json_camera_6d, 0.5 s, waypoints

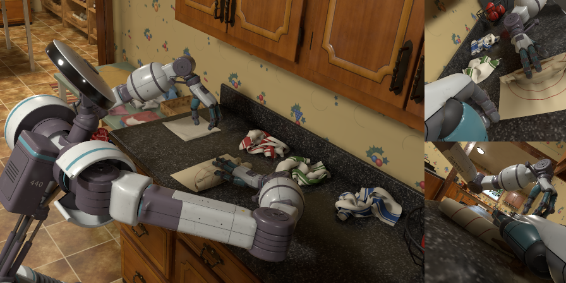R 73 190 1922, -40 56 73, -52 -79 32, 35, tips 72 128 92, 38 177 119, 6 189 126. L -34 -76 2077, -6 88 47, -89 -27 38, 45, tips 21 -26 153, 30 -91 155, 6 -91 154. Base. Camera 1957, 6 -88 -47
{"right": {"position": [0.073, 0.190, 1.922], "rotation": [-0.752, 0.249, -0.610, -0.521, -0.792, 0.319], "gripper": 0.035, "thumb": [0.072, 0.128, 0.092], "index": [0.038, 0.177, 0.119], "middle": [0.006, 0.189, 0.126]}, "left": {"position": [-0.034, -0.076, 2.077], "rotation": [-0.461, 0.394, -0.795, -0.885, -0.268, 0.381], "gripper": 0.045, "thumb": [0.021, -0.026, 0.153], "index": [0.030, -0.091, 0.155], "middle": [0.006, -0.091, 0.154]}, "base": [0.000, 0.000, 0.000]}

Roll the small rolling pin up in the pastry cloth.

{"right": {"position": [0.072, 0.202, 1.928], "rotation": [-0.752, 0.249, -0.610, -0.521, -0.792, 0.319], "gripper": 0.035, "thumb": [0.072, 0.128, 0.092], "index": [0.038, 0.177, 0.119], "middle": [0.006, 0.190, 0.126]}, "left": {"position": [-0.034, -0.076, 2.077], "rotation": [-0.461, 0.394, -0.795, -0.885, -0.268, 0.381], "gripper": 0.045, "thumb": [0.021, -0.025, 0.153], "index": [0.030, -0.091, 0.155], "middle": [0.006, -0.091, 0.154]}, "base": [0.000, 0.000, 0.000]}
